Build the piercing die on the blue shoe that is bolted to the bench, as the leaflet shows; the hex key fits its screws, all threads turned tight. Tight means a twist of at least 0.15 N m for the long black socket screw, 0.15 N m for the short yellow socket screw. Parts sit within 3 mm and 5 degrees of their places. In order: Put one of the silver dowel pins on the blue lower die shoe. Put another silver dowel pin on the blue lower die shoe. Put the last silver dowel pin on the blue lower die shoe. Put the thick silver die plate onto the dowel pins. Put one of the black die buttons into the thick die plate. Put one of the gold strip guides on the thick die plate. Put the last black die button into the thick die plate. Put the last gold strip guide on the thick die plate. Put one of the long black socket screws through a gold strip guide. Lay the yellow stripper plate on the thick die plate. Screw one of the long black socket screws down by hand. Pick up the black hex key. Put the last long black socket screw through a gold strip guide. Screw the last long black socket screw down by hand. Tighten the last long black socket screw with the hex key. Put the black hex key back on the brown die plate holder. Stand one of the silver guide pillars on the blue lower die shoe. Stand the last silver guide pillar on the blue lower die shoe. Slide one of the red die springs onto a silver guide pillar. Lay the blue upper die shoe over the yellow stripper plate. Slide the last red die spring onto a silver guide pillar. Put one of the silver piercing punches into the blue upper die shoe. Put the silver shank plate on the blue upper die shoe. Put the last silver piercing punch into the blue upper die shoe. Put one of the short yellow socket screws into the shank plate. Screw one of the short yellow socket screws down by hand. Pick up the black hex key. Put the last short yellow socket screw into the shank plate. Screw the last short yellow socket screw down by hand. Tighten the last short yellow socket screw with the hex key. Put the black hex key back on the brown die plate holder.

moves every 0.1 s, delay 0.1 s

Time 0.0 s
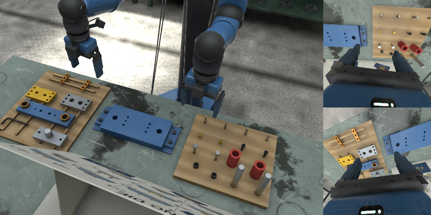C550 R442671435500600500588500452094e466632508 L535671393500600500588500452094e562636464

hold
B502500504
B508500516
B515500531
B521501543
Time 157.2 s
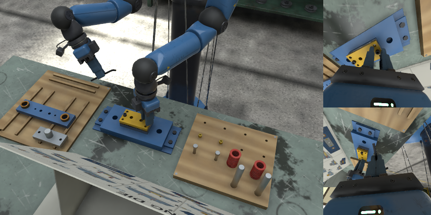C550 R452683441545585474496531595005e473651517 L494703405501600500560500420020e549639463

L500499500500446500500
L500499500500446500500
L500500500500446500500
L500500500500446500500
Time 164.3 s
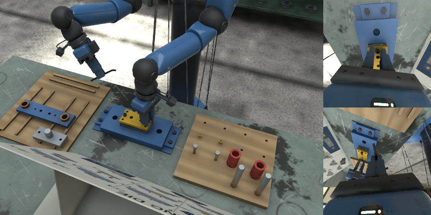C550 R452683441545585474496531595005e473651518 L494703405500600500452500412020e549639463

L500499500500447500500
L500500500500446500500
L500500500500446500500
L500500501500446500500
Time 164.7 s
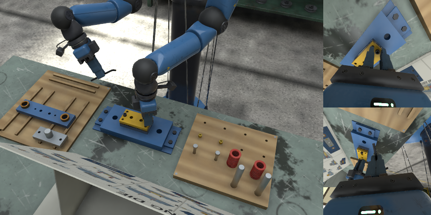C550 R452683441545585474496531595005e473651517 L494703405500600500532500405020e549639463

L500499500500446500500
L500499500500446500500
L500500500500446501500
L500500500500446501500
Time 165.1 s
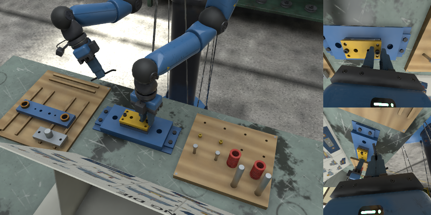C550 R452683441545585474496531595005e473651518 L494703405500600500592500460020e548639463

L501500500500447500500
L500499500500447500500
L500499501500446500500
L500500501500446500500
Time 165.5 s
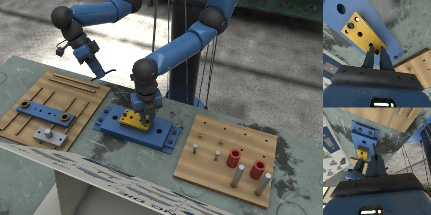C550 R452683441545585474496531595005e473651518 L494703405500600500592500540020e549639463

L500500500500446500500
L500500500500446500500
L500500500500446501500
L500500500500446501500
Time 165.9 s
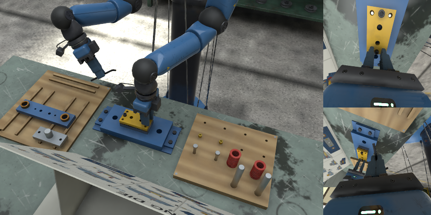C550 R452683441545585474496531595005e473651518 L494703405500600500532500595020e548639463

L501499500500446500500
L500499500500447500500
L500500500500459500500
L500500501500480500500
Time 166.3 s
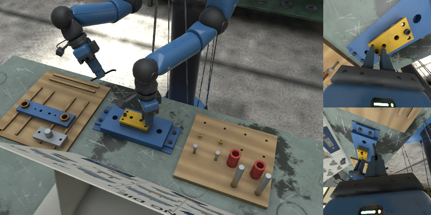C550 R452683441545585474496531595005e473651518 L494703405500600500455500589020e549639463

hold
hold
L500500500500500500479
hold
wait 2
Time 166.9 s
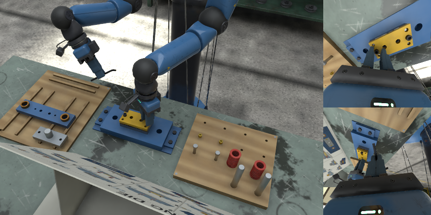C550 R452683441545585474496531595005e473651518 L494703405500600500446500584020e549639463

hold
hold
L500499501500513500500
L500500501500535500500
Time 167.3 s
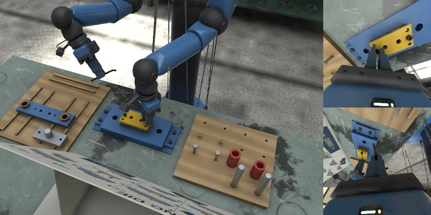C550 R452683441545585474496531595005e473651517 L494703405500600500448500585012e549639463

L500500501500549500500
L500500501500553500500
L500500501500554500500
L500499501500555499500
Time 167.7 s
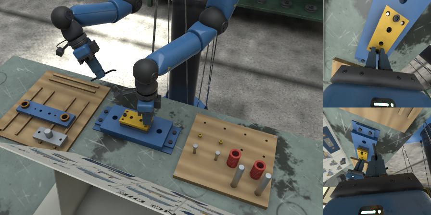C550 R452683441545585474496531595005e473651517 L494703405500600500518500598012e549639463

L500499502500554499500
L500499502500554500500
L500500502501554500500
L500500502500554500500
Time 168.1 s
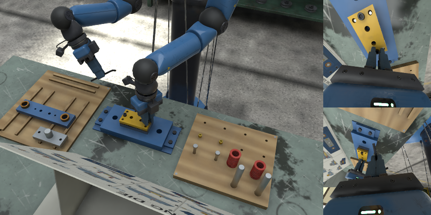C550 R452683441545585474496531595005e473651517 L494703405500600499585500552012e549639463

L500500502500554500500
L500500502501554499500
L500500502501554499500
L500500502500554499500
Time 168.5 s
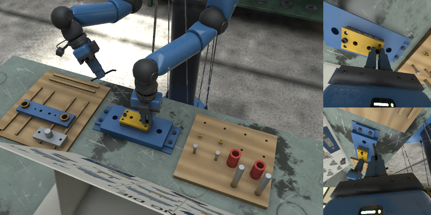C550 R452683441545585474496531595005e473651517 L494703405500600500596500473012e549639463

L500500502500553500500
L500500502500553500500
L500500502500554499500
L500499502500554499500
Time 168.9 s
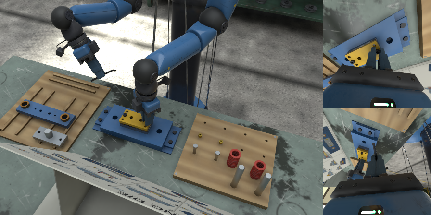C550 R452683441545585474496531595005e473651517 L494703405500600499545499411012e549639463

L500499502500554500500
L500499502500554500500
L500499501500554499500
L500499501500554499500
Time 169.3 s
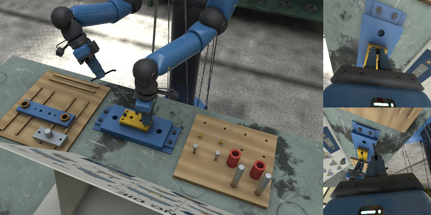C550 R452683441545585474496531595005e473651518 L494703405500600499465499406012e549639463

L500500501500554500500
L500500501501554500500
L500500501501554500500
L500500501500553500500
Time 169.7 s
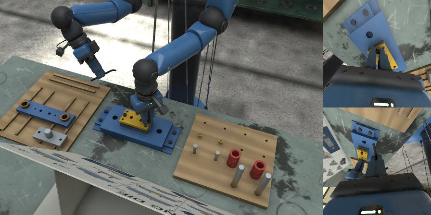C550 R452683441545585474496531595005e473651518 L494703405500600500407500463012e549639463

L500500501500554500500
L500500501500554500500
L500500501500541500500
L500499501500519500500
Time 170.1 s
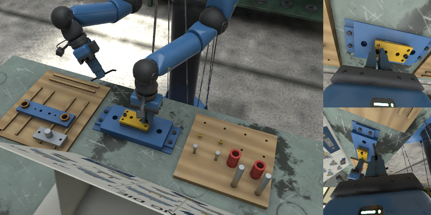C550 R452683441545585474496531595005e473651517 L494703405500600500409500541012e549639463

L500499501500505500500
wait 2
L500499501500500500510
L500499501500500500508
hold
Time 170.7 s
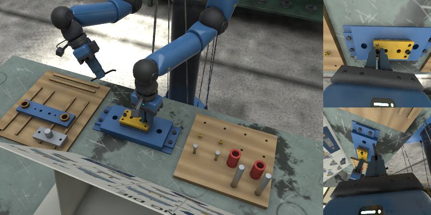C550 R452683441545585474496531595005e473651518 L494703405500600500413500550012e549639463

hold
hold
L500500500
L500500500500488500500
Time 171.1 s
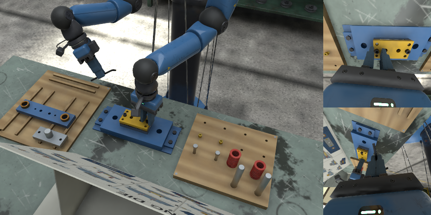C550 R452683441545585474496531595005e473651518 L494703405500600500413500550020e549639463

L500500500500468500500
L500500500500455500500
L500500500500451500500
L500499500500451500500
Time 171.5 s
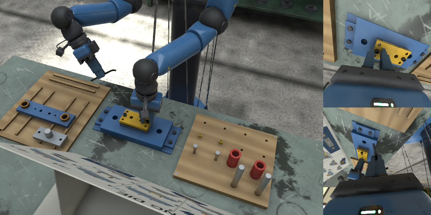C550 R452683441545585474496531595005e473651518 L494703405500600500401500510020e549639463

L500499500500451500500
L500500500500450500500
L500500500500450500500
L500500500500450500500
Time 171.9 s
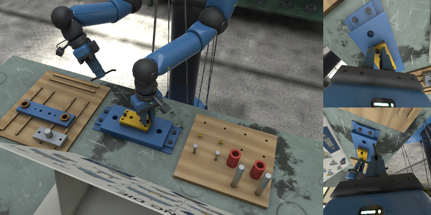C550 R452683441545585474496531595005e473651518 L494703405500600500421500439020e549639463

L500499500500451500500
L500499500500451500500
L500500500500450500500
L501500501500450500500
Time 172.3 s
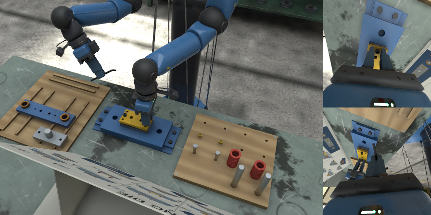C550 R452683441545585474496531595005e473651517 L494703405500600500485500401020e549639463

L501500500500451501500
L500500500500451501500
L500500500500451500500
L500499500500450500500
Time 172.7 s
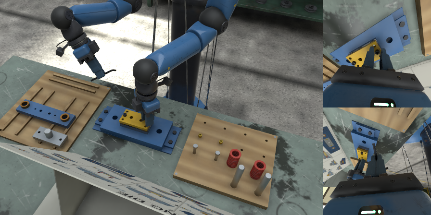C550 R452683441545585474496531595005e473651518 L494703405500600500557500418020e549639463

L500499500500450500500
L500500501500451500500
L500500501500451500500
L500500500500451501500
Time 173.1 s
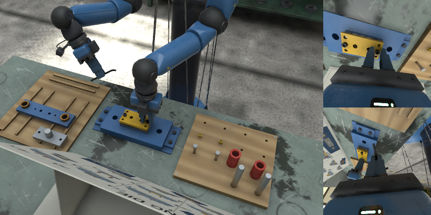C550 R452683441545585474496531595005e473651518 L494703405501600499598499481020e549639463

L500500500500451501500
L501500500500462500500
L500499500500482500500
L500499500500495500500
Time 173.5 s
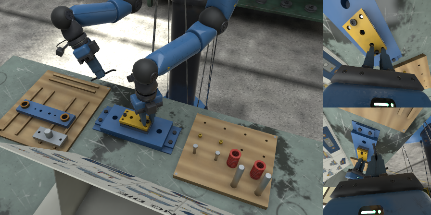C550 R452683441545585474496531595005e473651518 L494703405500600500588500547020e549639463

hold
L500500500500501500480
hold
L500500500500500500500
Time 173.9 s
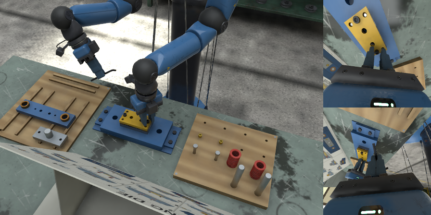C550 R452683441545585474496531595005e473651518 L494703405500600500586500551020e549639463

hold
hold
hold
L500500501500511500500
L500500501500532500500
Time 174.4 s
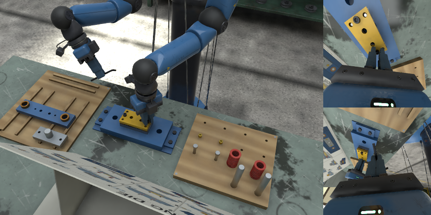C550 R452683441545585474496531595005e473651518 L494703405500600500586500551012e549639463

L500500500500545500500
L500500500500549500500
L500500500500549500500
L500500500500549500500
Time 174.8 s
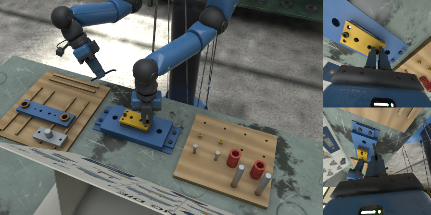C550 R452683441545585474496531595005e473651517 L494703405500600500599500484012e549639463

L500500500500550500500
L500500500500550499500
L499500501500549499500
L499500501500549500500
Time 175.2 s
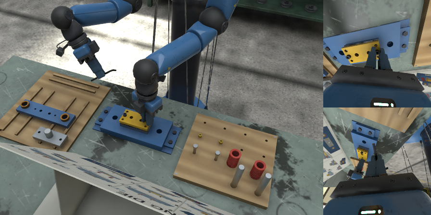C550 R452683441545585474496531595005e473651517 L494703405500600500567500426012e549639463

L499500501500550500500
L499500501500550500500
L499500501500549500500
L499500501500549500500
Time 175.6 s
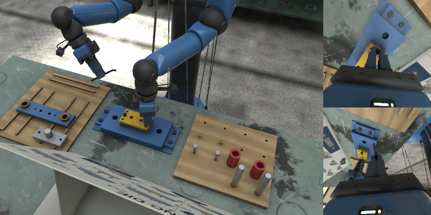C550 R452683441545585474496531595005e473651517 L494703405500600500498500400012e549639463

L499500502500550500500
L499500502500550500500
L499500502500550500500
L499500502500550500500
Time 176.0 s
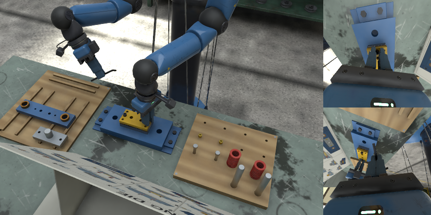C550 R452683441545585474496531595005e473651517 L494703405500600499429500429012e549639463

L499500502500549500500
L500500502501549500500
L500500502501550500500
L500500502500550499500
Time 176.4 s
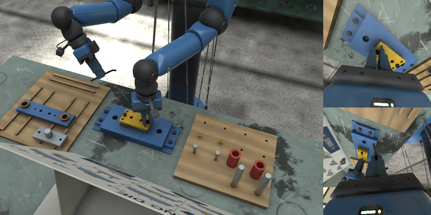C550 R452683441545585474496531595005e473651518 L494703405500600499400500497012e549639463

L500500502500538500500
L500500501500518500500
hold
hold
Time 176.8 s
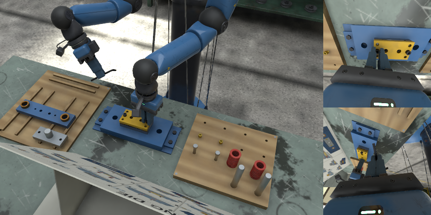C550 R452683441545585474496531595005e473651518 L494703405500600500413501549011e549639463

L499499500500500500510
L500499500
L500498500500499500500
L500496500
L500488501
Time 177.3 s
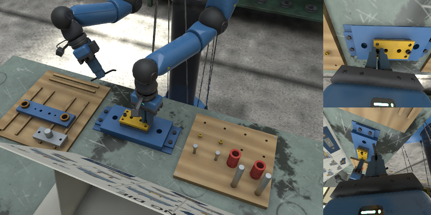C550 R452683441545585474496531595005e473651518 L494703405501600500413501549010e549639463

L501478502500499501515
L502476504500493503500
L505489507502487505500
L505494507502481508500
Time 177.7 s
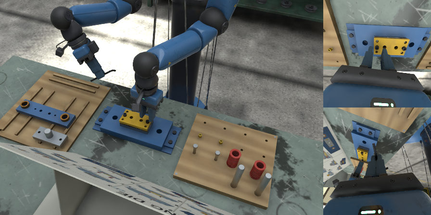C550 R451683441545585474496531595005e473651517 L494697406499600500411499545025e550640464

L506495508503477510500
L507495510503473512500
L508494511503470513500
L508493512503469514500
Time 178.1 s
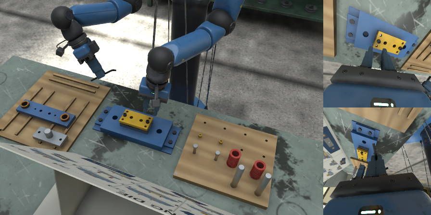C550 R452683441545585474496531595005e473651518 L497694410483599500402483512025e558645470

L508493512504469514500
L508493512508470514500
L507493511512471515500
L506494510514472515500
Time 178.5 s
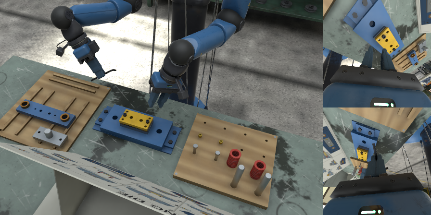C550 R452683441545585474496531595005e473651517 L501691415464593495413464465025e569649481

R502500499 L507494510515473515500
R511500497 L507493510515473516500
R522501495 L507493510515473516500
R531501492 L507493510515473515500
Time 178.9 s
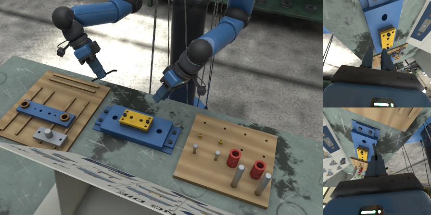C550 R454683440545585474496530595005e474651518 L503688419444583494447460425025e577651491

R536501491 L508492509515474515500
R538501490500500500500 L508493509518476514500
R538502489 L507494510522479514500
R538502489 L506494509524480514500
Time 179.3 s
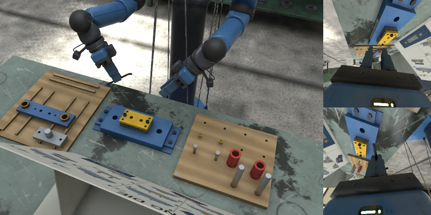C550 R469684437545586475496530595005e476651522 L507685424430570488490474404025e583651502

R538501489500500499500 L506494509525481514500
R538501489 L507493509525481514500
R537501490 L507493509525481514500
R533501491 L507493509525482514500
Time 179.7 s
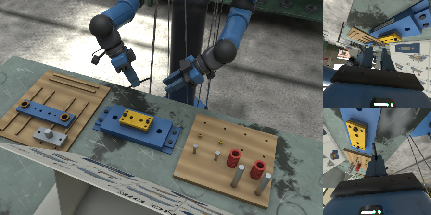C550 R486685432545586475496530595005e475651523 L510682428419558489522513403025e585650509

R528501492 L507494508523483513500
R519500494 L506495506519486510500
R510500497 L504496504514490508500
R505500499 L502498503508493505500
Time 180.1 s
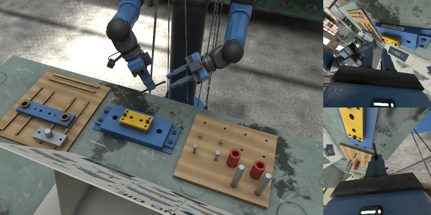C550 R498686429545586475496530595005e475651522 L513679431412546485539550423025e586648517

L501499502505496502500
hold
L501499500501499501500
hold
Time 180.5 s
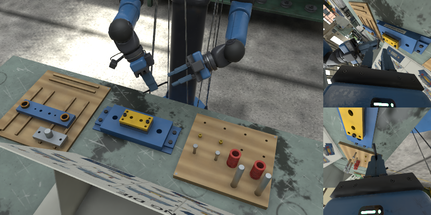C550 R500686428545586475496530595005e475651522 L513678432411543483541559431025e586648519

hold
hold
L494503500
L488506499
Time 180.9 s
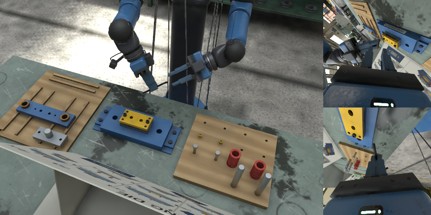C550 R500686428545586475496530595005e475651522 L513678432411542483542560431025e586648519

L485507498
R500500499 L485507497
L487506498
L490505499
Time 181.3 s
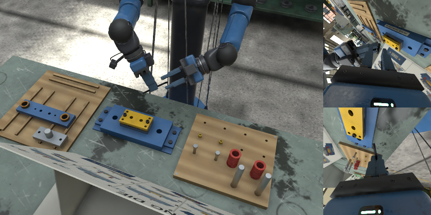C550 R500686428545586475496530595005e475651522 L507682431411542483542560431025e587648516

L495503500
hold
L500499500
L500499500500501500474
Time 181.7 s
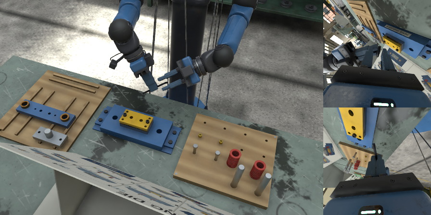C550 R500686428545586475496530595005e475651521 L505683431411542483542560431025e587649514

hold
L499500500
hold
L500500500
